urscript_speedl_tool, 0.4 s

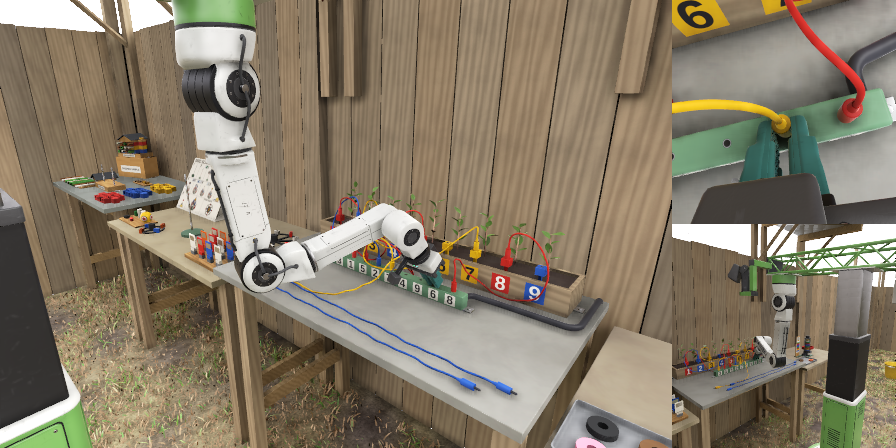R 257 479 990, 47 78 42, 66 0 -75, 12. Base. Camera 538, 0 30 95, 100 2 0

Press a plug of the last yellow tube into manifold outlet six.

speedl(in_tool([0.004, 0.001, -0.004, 0.00, 0.01, 0.00]), a=5)
rq_move(190)
set_base([0.000, 0.000, 0.000])
